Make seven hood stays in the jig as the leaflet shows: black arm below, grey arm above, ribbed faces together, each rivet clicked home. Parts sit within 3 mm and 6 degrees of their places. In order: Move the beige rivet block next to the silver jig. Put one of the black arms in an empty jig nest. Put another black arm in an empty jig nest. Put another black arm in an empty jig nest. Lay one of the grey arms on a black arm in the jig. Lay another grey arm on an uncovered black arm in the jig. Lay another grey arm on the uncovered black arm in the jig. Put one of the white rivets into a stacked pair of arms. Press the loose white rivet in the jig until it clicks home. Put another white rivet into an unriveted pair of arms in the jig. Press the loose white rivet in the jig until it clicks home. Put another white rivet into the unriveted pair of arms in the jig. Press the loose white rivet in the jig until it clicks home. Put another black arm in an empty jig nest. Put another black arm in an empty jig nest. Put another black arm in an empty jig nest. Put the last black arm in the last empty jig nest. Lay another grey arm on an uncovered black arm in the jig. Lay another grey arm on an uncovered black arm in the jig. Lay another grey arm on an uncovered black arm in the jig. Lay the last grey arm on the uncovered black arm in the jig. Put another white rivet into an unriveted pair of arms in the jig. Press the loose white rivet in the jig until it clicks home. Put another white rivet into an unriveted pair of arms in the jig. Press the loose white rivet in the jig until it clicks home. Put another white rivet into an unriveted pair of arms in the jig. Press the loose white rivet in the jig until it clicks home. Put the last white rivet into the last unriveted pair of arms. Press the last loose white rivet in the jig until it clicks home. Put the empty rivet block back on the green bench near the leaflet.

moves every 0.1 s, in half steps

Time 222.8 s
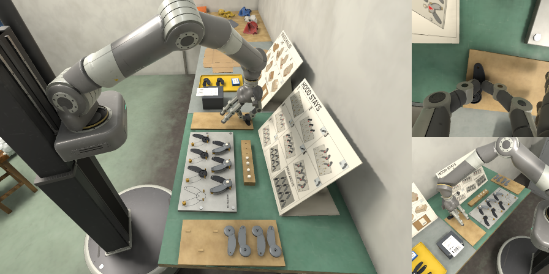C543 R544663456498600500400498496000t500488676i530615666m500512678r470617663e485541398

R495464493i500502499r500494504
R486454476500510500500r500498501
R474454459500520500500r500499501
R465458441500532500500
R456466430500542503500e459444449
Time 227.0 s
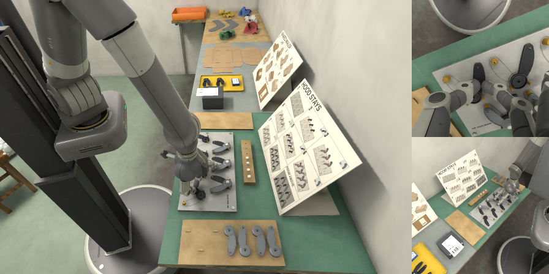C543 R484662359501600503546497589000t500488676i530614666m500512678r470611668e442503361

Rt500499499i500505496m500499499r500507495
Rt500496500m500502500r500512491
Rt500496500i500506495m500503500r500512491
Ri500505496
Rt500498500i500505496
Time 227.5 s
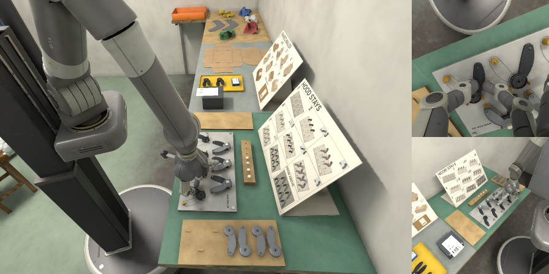C543 R484662359502600503546497589007t500484676i530618663m500514678r470623659e442503361

R501490498
R502470497500502500500i500505496
R507456488500508500500i500504496
R518454471500520500500
R532460454500534500500
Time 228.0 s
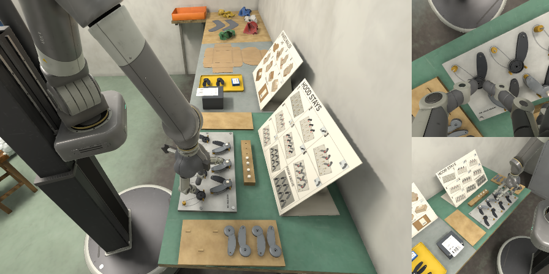C543 R487653354502600502555497583008t500483676i530624657m500514678r470623659e436499362

R539466441502544501500
R546472429502554501500
R552478419500564500500
R557484415499570502500
R558492414499570502500
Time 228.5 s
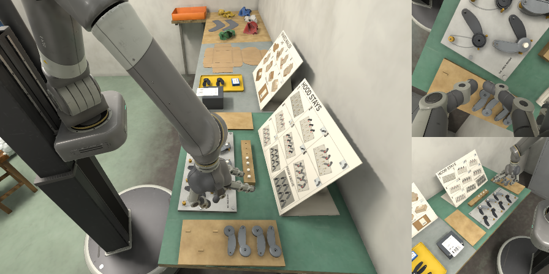C543 R501646333502600502592498538008t500483676i530625657m500514678r470623659e439502359

R556498417499566502500
R550504425500560500500
R541508435498550499500
R533514449497538500500
R523518465498524499500
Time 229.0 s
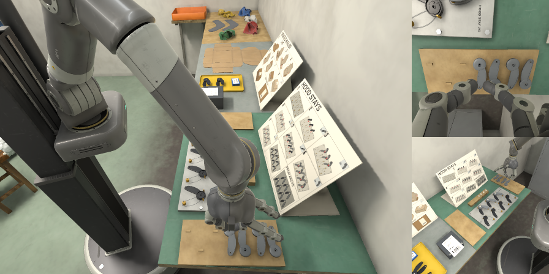C543 R513649315501600500600499491008t500483676i530625657m500514678r470623659e450511354

R516522477498514499500
R508516486
R504508495
R500502500498500499500
hold
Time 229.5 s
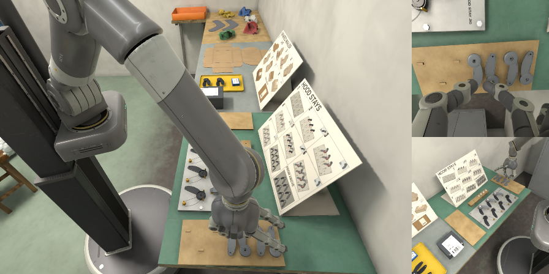C543 R514652312502600500599498486008t500483676i530625657m500514678r470623659e453515352

hold
R498520503
R495540503
R498542503
R500532500
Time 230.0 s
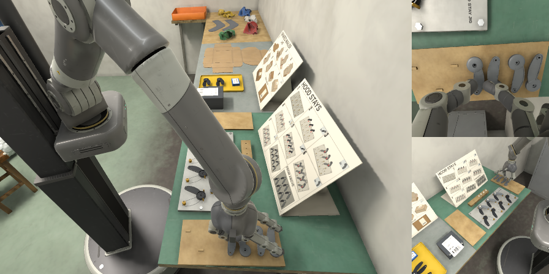C543 R514659313502600500599498486008t500483676i530625657m500514678r470623659e455518351

R500522500
R500516500
R500508500
hold
hold
Rt500504500m500496500
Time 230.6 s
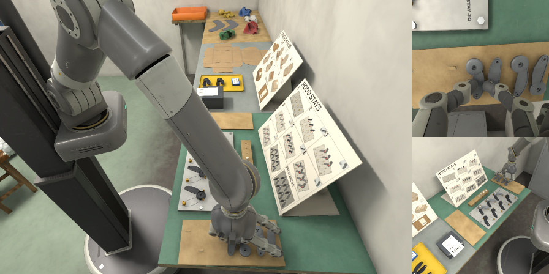C543 R514662313502600500599498486008t500483676i530625657m500514678r470623659e457520350

Rm500495500
Rt500504500
Rt500505500m500495500
Rt500502500m500499500
Rt500502499i500498502m500496498r500501499
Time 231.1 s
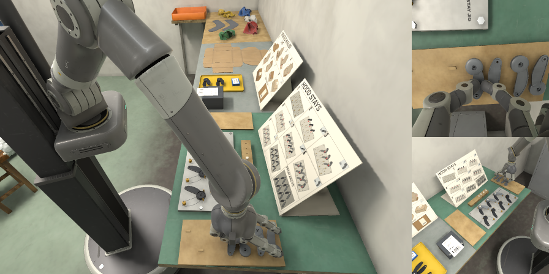C543 R514662313502600500599498486000t500487676i530625657m500511679r470623659e457520350

Ri500494505m500495497r500498502
Ri500493506r500496503
Ri500492506r500496503
Ri500493506
Ri500494505r500501499
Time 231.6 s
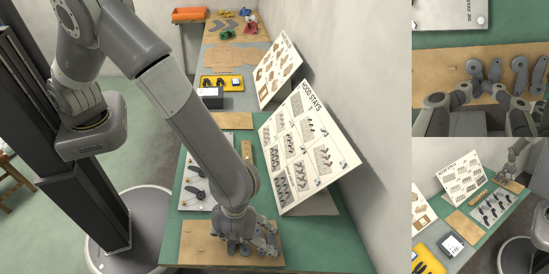C543 R514662313502600500599498486000t500487676i530616664m500510678r470614666e457520350

R500498500
R499482502i500499500
R496464505500502500500
R486458514500512500500i500500499
R475460529500524500500i500498501r500503498
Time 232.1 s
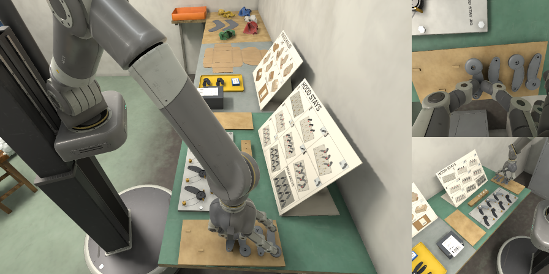C543 R512656314502600499598498482000t500486676i530612666m500510678r470613666e454515353

R465466541500534500500
R457474550500544500500
R447482560500556500500e471458546
R439488567500562500500e469460552
R438494568500564500500
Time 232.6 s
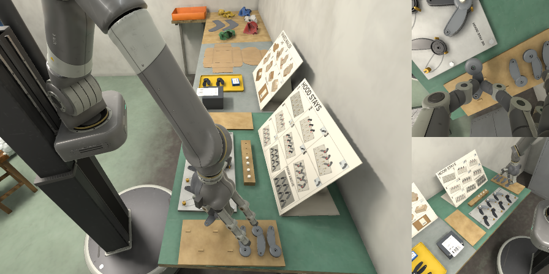C543 R499649329503600498580497440000t500486676i530610667m500510678r470616665e446503366

R441500568500564500500
R449506561500556500500
R455510551502546501500
R463516540502536501500
R474522530500526500500
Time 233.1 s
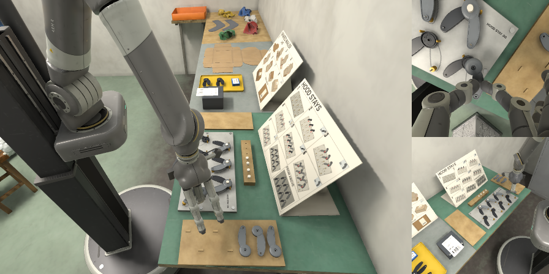C543 R485651344502600497541496409000t500486676i530610668m500510678r470616665e442498377

R485526519500514500500
R493524509
R498516503
hold
hold
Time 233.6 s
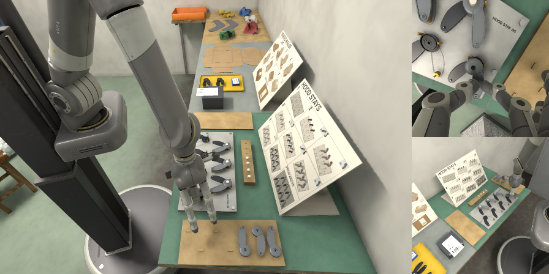C543 R483656347502600497536496407000t500486676i530610668m500510678r470616665e445500377

hold
R500502497
R500504497
R501508498
R500510500
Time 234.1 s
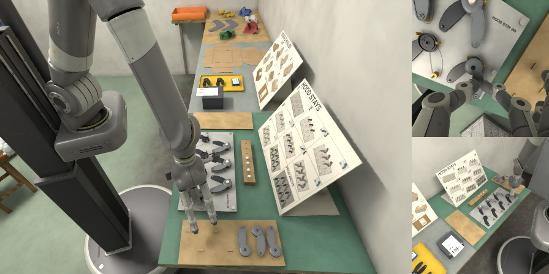C543 R483658347502600497536496407000t500486676i530610668m500510678r470616665e446500376

R500510500
R500508500
R500506500
R500504500
hold
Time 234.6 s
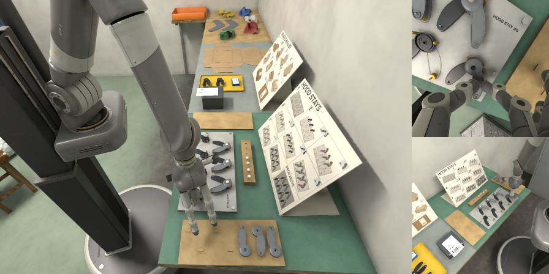C543 R483659347502600497536496407000t500486676i530610668m500510678r470616665e447501375

hold
Rt500502499i500501499m500497499r500502499
Rt500500499i500507496m500500499r500505496
Rt500498500i500511492m500503500r500506495
Rt500497500i500512491m500504500r500508493
Ri500506495m500504501
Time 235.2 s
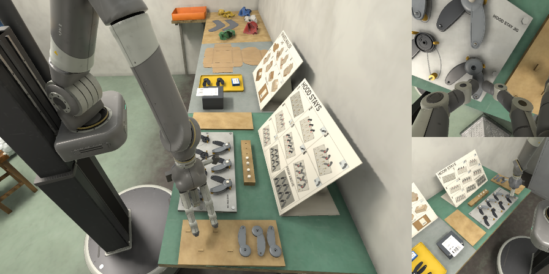C543 R483659347502600497536496407005t500485676i530620661m500513678r470622659e447501375

Rr500503497
R500490500i500503497
R501472498r500503497
R510460490500494500500
R523460480500484503500
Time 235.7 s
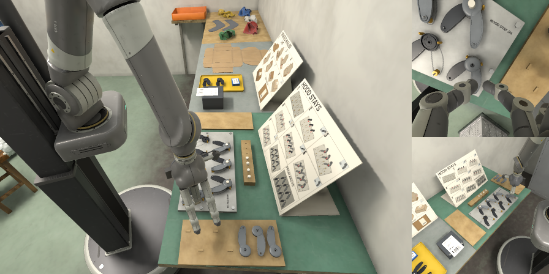C543 R485653345502600497539496408008t500483676i530624657m500514678r470622659e444499377

R539464467500472503500
R552470457500460500500
R561476449500450500500
R567482441502444501500
R573490438502440501500
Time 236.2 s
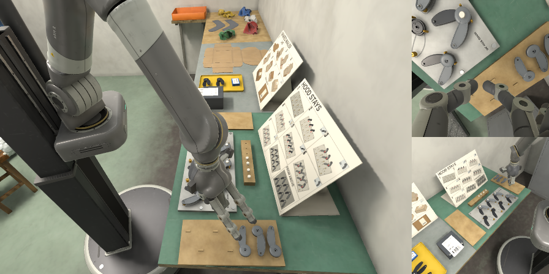C543 R501646332502600498575498434008t500483676i530624657m500514678r470622659e445501371

R575496437500436500500
R570500441500440500500
R562506447500448500500
R552512457501458498500
R540516465500468497500
